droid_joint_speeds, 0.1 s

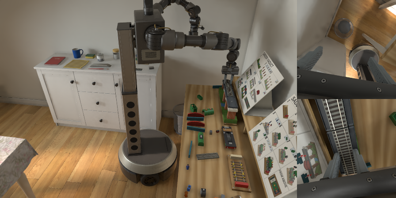R joints 86 2 -111 55 -70 9 70, 615 -100 941, 0 0 -100, -97 26 0, 32. L joints -55 131 32 106 -55 13 140, 479 440 1060, 0 0 -100, 0 -100 0, 110. Torso joints 852. Base. Camera -53 -1458 1716, 5 84 -54, 100 -7 -3

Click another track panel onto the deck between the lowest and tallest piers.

[0.09, 0.09, 0.09, 0.21, -0.09, -0.04, 0.09, 1.00, 0.04, -0.03, -0.01, 0.05, -0.01, -0.02, 0.01, 0.00, -0.001, 0.000, 0.000, 0.00]
